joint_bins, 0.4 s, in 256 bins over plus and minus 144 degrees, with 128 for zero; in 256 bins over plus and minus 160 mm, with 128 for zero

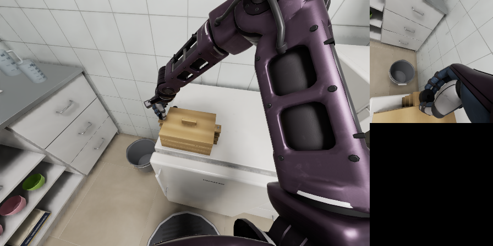R joints 128 5 -147 99 104 -21 53, 516 18 113, -14 -7 -99, 87 47 -15, 21, tips 13 20 105, 20 54 105, 5 54 105, -8 34 48, -18 34 44. Torso joints 646. Base. Camera 126 -13 513, 64 -11 -76, -17 -99 0

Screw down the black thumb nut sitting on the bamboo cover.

124 128 138 127 119 102 170 20 128 128 128 128 128 128 128 128 128 128 128 128 128 128 128 129 128 128 128
